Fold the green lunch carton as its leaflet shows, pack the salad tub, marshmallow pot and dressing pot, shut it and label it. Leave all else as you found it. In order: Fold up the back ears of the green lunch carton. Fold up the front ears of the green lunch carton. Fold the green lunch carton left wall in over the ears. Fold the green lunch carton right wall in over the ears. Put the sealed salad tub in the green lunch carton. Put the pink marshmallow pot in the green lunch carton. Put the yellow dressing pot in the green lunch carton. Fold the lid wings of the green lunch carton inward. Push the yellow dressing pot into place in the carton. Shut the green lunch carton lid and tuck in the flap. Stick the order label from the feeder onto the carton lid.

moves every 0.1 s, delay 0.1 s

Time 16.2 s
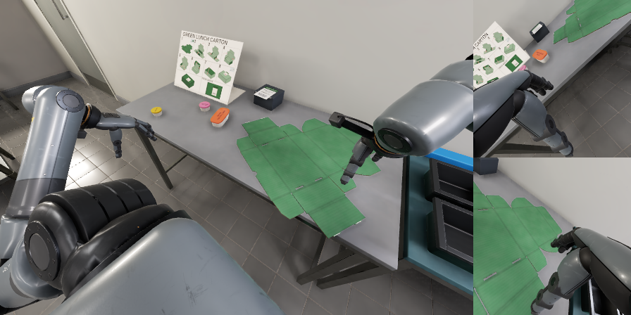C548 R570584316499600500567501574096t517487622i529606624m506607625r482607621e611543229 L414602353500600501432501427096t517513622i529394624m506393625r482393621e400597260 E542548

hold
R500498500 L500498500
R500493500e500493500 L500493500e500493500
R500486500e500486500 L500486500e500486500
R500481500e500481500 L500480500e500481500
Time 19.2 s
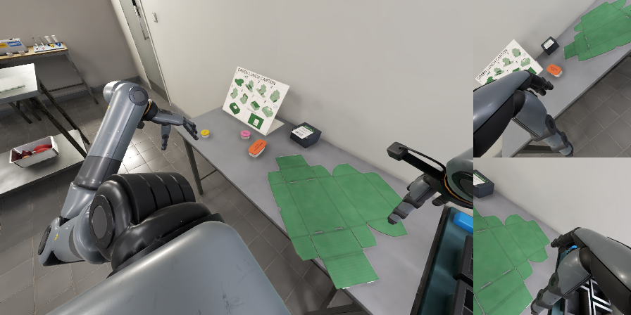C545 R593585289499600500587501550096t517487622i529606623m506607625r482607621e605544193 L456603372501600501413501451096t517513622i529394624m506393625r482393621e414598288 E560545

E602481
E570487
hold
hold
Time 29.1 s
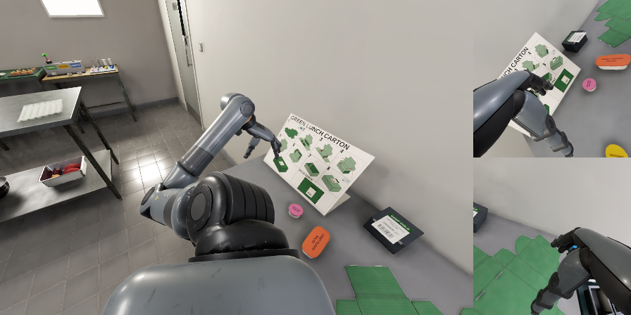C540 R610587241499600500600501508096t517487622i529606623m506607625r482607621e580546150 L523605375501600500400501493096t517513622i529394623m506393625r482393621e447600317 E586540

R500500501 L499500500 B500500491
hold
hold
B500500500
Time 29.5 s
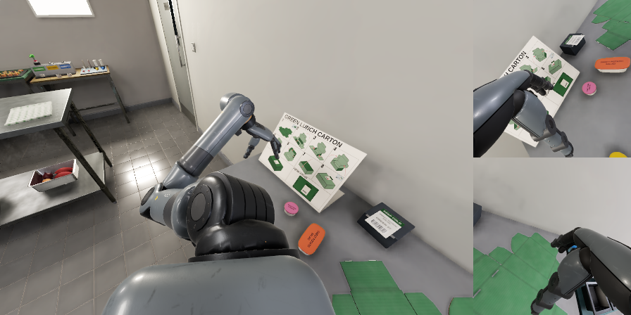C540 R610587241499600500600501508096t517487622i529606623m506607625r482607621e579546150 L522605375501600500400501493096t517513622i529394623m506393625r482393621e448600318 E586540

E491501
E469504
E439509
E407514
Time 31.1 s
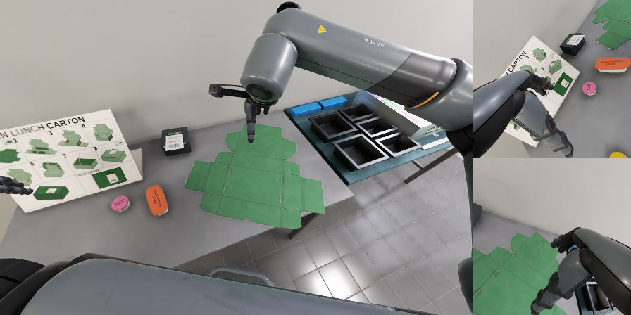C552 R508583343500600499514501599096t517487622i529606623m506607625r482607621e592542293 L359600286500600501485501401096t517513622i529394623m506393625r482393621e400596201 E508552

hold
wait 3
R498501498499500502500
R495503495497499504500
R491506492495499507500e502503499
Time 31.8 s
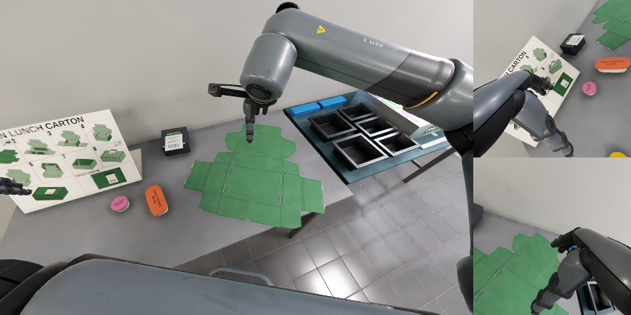C552 R507583342498600498513502599096t517487622i529606623m506607625r482607621e592542294 L359600286500600501485501401096t517513622i529394623m506393625r482393621e400596201 E508552

R487507489493499510500e504504498
R484506486491499513500e506507497
R481506482489500517500e505509497
R478504479487500520500e506509496
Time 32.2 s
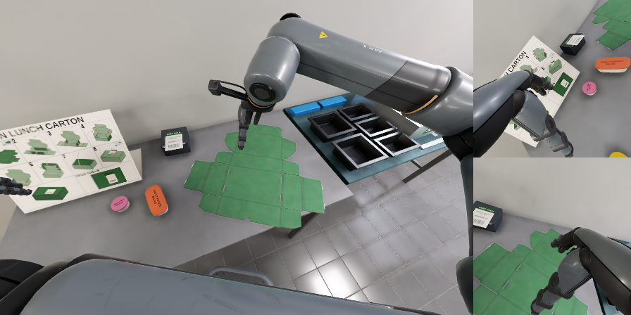C552 R501586336481597486510516598096t517487622i529606623m506607625r482607621e593545293 L359600286500600501485501401096t517513622i529394623m506393625r482393621e400596201 E508552

R475501477485501522500e506510496
R473496476483503525500e507512495
R471489476480505528500e508514494
R472481478478507530500e509515493
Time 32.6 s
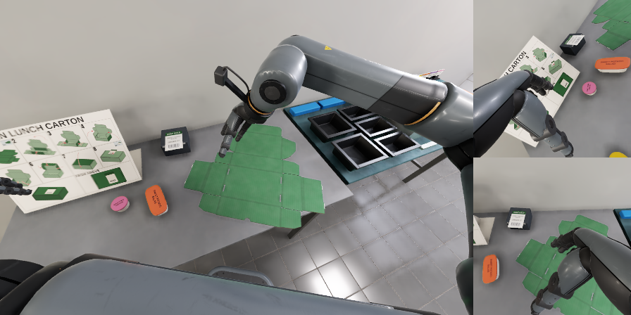C552 R488585325449579466503541591096t517487622i529606623m506607625r482607621e596549291 L359600286500600501485501401096t517513622i529394623m506393625r482393621e400596201 E508552

R474473482475510532500e511516491
R478466489472513534500e511516490
R484459498470516535500e512517488
R491456510467519536500e512520487
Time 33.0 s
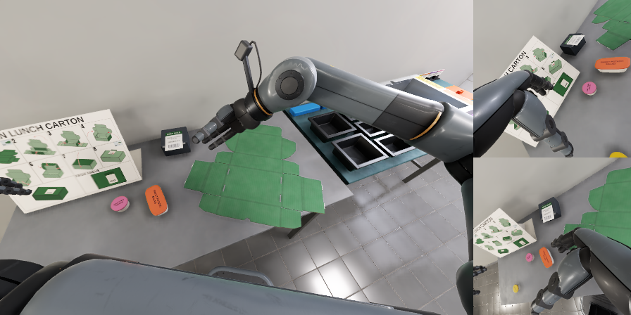C552 R476570318415529456489572569096t517487622i529606623m506607625r482607621e600555288 L359600286500600501485501401096t517513622i529394623m506393625r482393621e400596201 E508552

R500454523464521537500e511517487
R511458536461524536500e511517486
R523466548459526535500e510519485
R534478556456527534500e510519484
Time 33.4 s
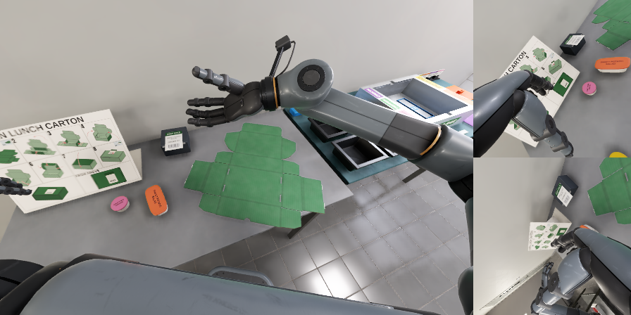C552 R478548332407463491462587531096t517487622i529606623m506607625r482607621e604562282 L359600286500600501485501401096t517513622i529394623m506393625r482393621e400596201 E508552

R543494562453528532500e509518484
R548512563450528531500e507517485
R551529559448527530500e506516486
R551545551447525529500e505515487
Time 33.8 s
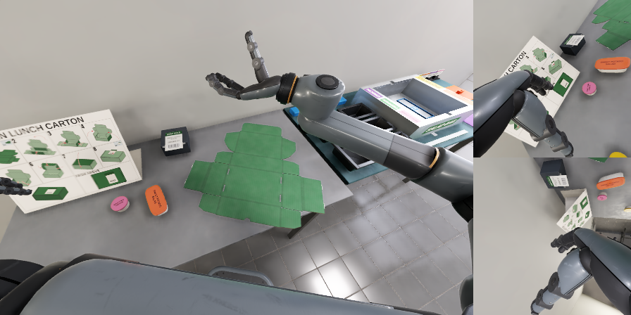C552 R497548361442446561428569494096t517487622i529606623m506607625r482607621e608569276 L359600286500600501485501401096t517513622i529394623m506393625r482393621e400596201 E508552

R549556541448524529500e504515487
R546563531449523528500e504513487
R544571520449522525500e503512488
R543569511453522523500e503511488
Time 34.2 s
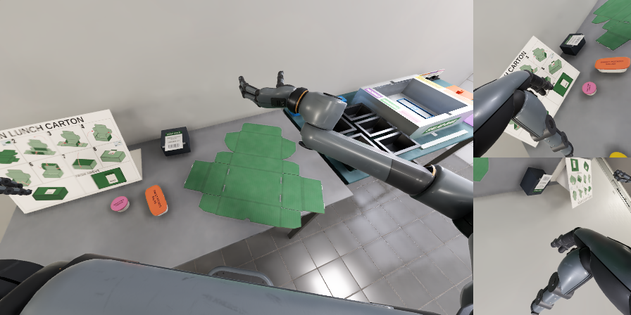C552 R520575379485497599404522486096t517487622i529606623m506607625r482607621e610575271 L359600286500600501485501401096t517513622i529394623m506393625r482393621e400596201 E508552

R542566502457521520500e503511488
R542561495461520516500e504511486
R540555487464518513500e504510486
R538548482467515511500e504509485
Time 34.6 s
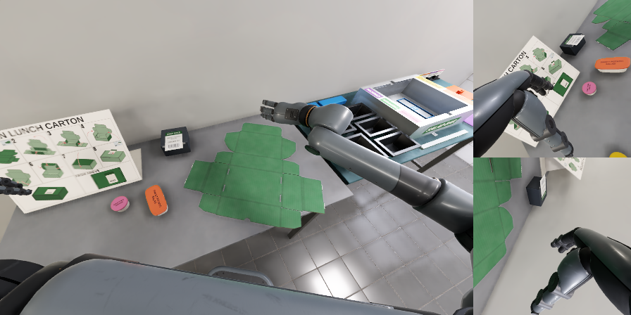C552 R539606378507556583401493513096t517487622i529606623m506607625r482607621e611580265 L359600286500600501485501401096t517513622i529394623m506393625r482393621e400596201 E508552

R535541477470512509500e504508485
R532534473473509507500e504507484
R528528471475505507500e504506484
R523521470478503508500e503506485
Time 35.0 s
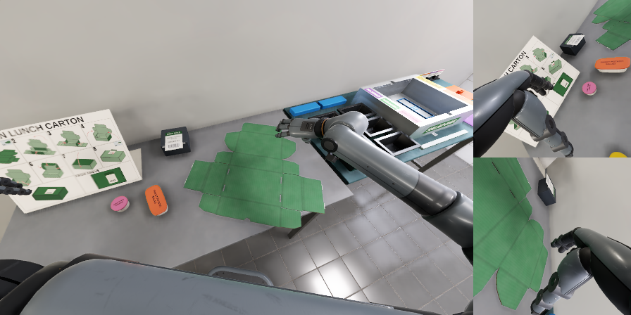C552 R554624366508586550406490532096t517487622i529606623m506607625r482607621e613583258 L359600286500600501485501401096t517513622i529394623m506393625r482393621e400596201 E508552

R518515470481501508500e503504486
R515511471483499507500e503503487
R512507473485498507500e503502489
R508503475488498507500e503502490
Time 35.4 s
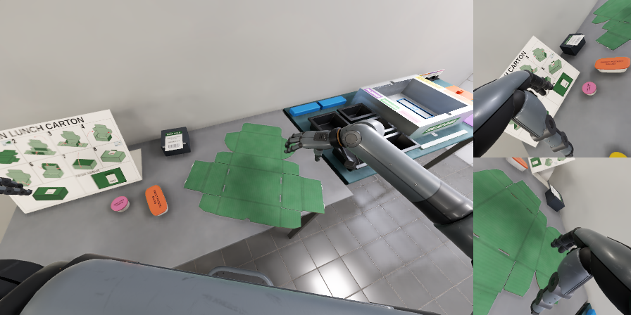C552 R561631352497597524407489535096t517487622i529606623m506607625r482607621e614586251 L359600286500600501485501401096t517513622i529394623m506393625r482393621e400596201 E508552

R506500479490498507500e502502491
R505499482492497506500e501502493
R504499486494497505500
R502499489495498504500
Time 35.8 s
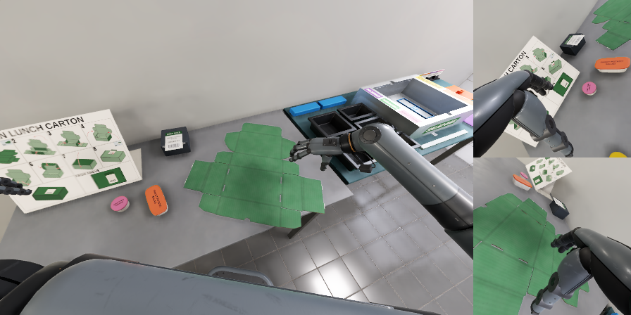C552 R563631342487599510407484533096t517487622i529606623m506607625r482607621e616586247 L359600286500600501485501401096t517513622i529394623m506393625r482393621e400596201 E508552

R501499493497499502500
R501499496
hold
R500500500
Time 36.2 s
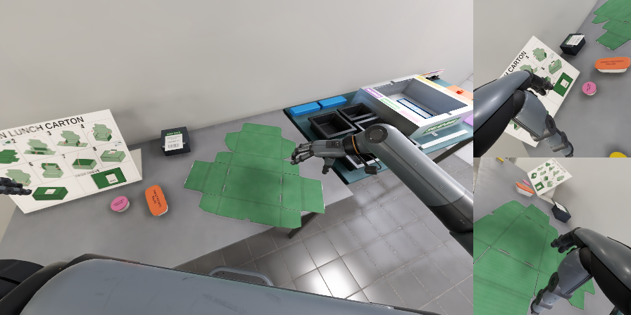C552 R564630339484599506407483533096t517487622i529606623m506607625r482607621e616586246 L359600286500600501485501401096t517513622i529394623m506393625r482393621e400596201 E508552

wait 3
Lm500513500r500505501
Lm500539491r502527499
Li500501500m500557469r505559479
Lm500548455r504560453
